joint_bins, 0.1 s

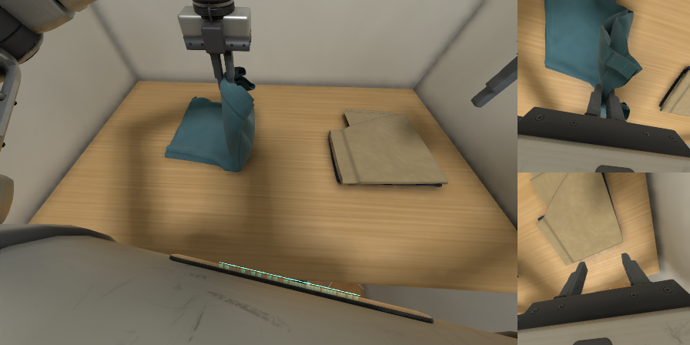R joints 122 60 -108 91 -74 99 31, 449 -346 231, 0 0 -100, -1 -100 0, 63. L joints 98 38 -81 96 -83 103 -111, 453 157 200, 0 1 -100, 16 -99 0, 10. Torso joints 353. Base. Head 12 57. Camera 108 14 412, 53 11 -84, 20 -98 0

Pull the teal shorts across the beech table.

128 128 128 128 128 128 128 146 128 136 129 132 128 129 124 14 128 128 128 128 128 128
